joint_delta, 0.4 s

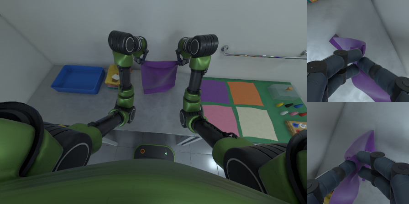R joints -11 31 124 11 -97 162, 616 -106 348, 36 1 -93, -79 -53 -31, 0, tips 0 -11 146, 12 6 147, -12 6 146. L joints -9 31 127 15 -100 159, 603 116 348, 36 0 -93, 75 -59 29, 0, tips 0 9 145, 12 -4 147, -12 -4 147. Torso joints 598. Base. Head 5 62. Camera 99 6 784, 46 4 -88, 9 -100 0

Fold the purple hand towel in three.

R508584433502521486499t500518491i500487494m500488495 L505589418482541503500t500483492i500512493m500513494 B500500500
